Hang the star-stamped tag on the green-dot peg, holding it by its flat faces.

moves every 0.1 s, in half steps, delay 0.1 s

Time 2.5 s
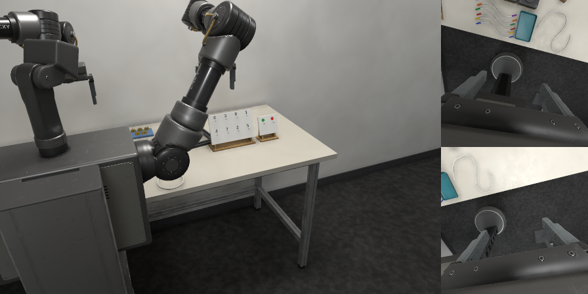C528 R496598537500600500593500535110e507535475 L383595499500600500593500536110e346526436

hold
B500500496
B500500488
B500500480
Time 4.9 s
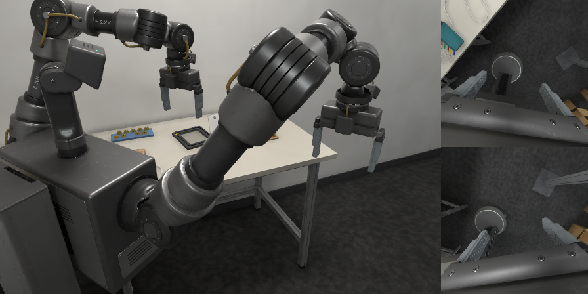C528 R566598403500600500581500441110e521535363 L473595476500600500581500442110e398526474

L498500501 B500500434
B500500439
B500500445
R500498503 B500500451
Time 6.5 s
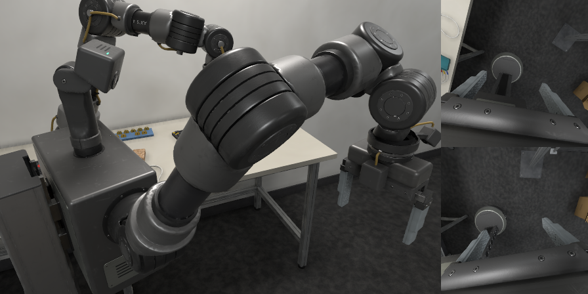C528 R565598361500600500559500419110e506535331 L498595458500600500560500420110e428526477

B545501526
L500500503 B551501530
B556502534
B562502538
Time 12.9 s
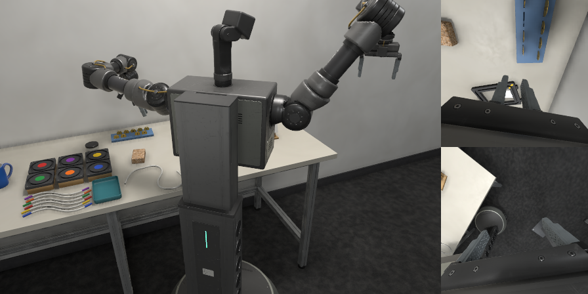C528 R650598565500600500594500466110e618535510 L394675671526596504492498600027e362601609

L414562542498464497500e508522517
L422556539499474498500e515520526
L431552534500486500500e520518533
L448542527501494502500
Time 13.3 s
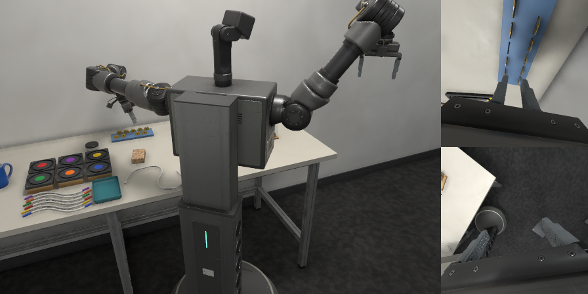C528 R650598565500600500594500466110e618534510 L377687678527596507471501596027e363605613

L467528520
L485514514
hold
hold
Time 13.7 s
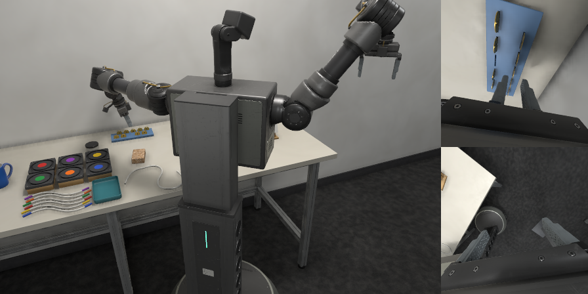C528 R650598565500600500594500466110e618535510 L371693681526596508469501595027e367608618

hold
hold
hold
L501498502
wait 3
L499516496500500500497
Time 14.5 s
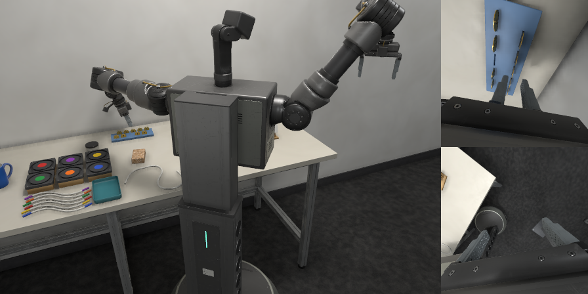C528 R650598565500600500594500466110e618535510 L371693682526596508469500595027e367608618

L498534491502500499488
L498542491
L498538497500500500485
L499528498
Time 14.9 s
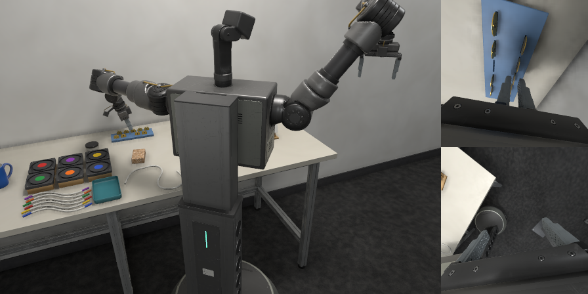C528 R650598565500600500594500466110e618535510 L371699681526596509469500595012e366610617

L500516500
hold
L500500500
hold
hold
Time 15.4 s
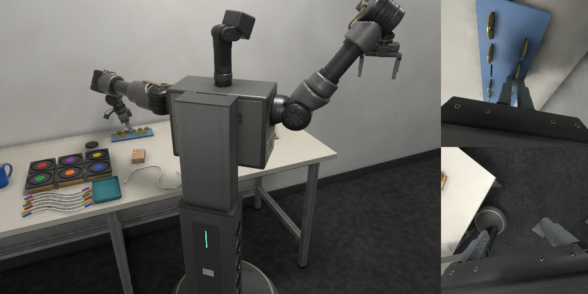C528 R650598565500600500594500466110e618535510 L371702681526596508469500595012e367611618

hold
L499500498
L499500498500500500488
L499500498
hold
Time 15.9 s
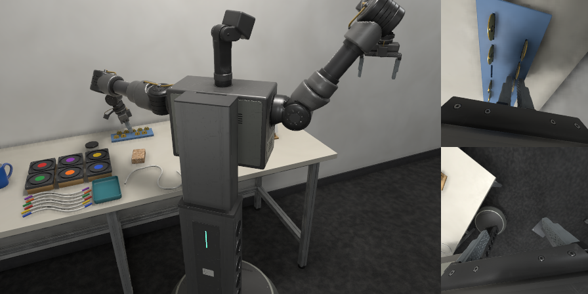C528 R650598565500600500594500466110e618535510 L370702680526596509469500595011e366611618

hold
L500498500
L500492500
L500482500
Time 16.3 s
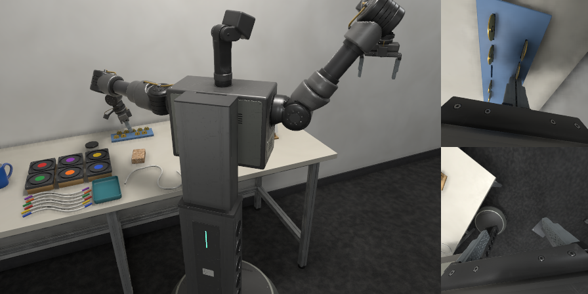C528 R650598565500600500594500466110e618535510 L370702680526596508469500595001e366611618

L502470499
L500462500
L500466500
L500476500
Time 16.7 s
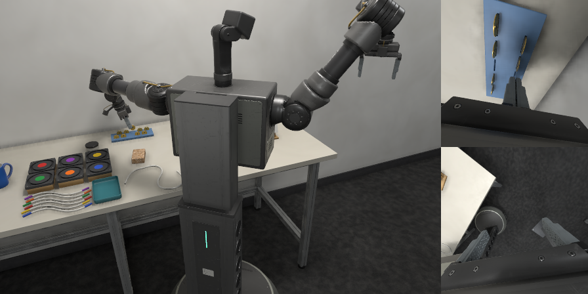C528 R650598565500600500594500466110e618535510 L370696680526596509469500595000e366609617

hold
L500496500
hold
hold
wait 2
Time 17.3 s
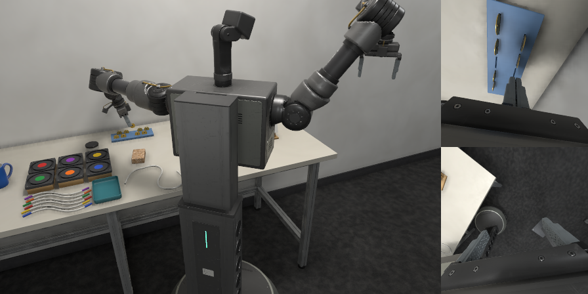C528 R650598565500600500594500466110e618535510 L370694680526596509469500595000e366608616

L499500498
hold
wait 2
L522484493
L547466490498498501500
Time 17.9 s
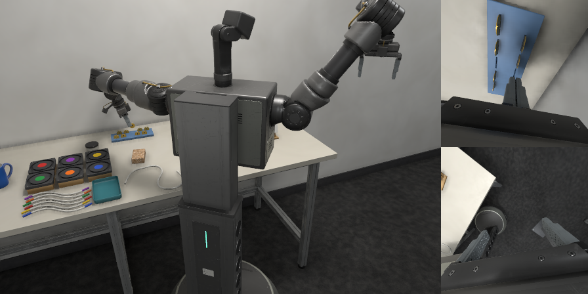C528 R650598565500600500594500466110e618535510 L370694680526596508469500595000e365608616

L572448483497498502500
L587440480
L600440477494500502500
L603444478494500502500
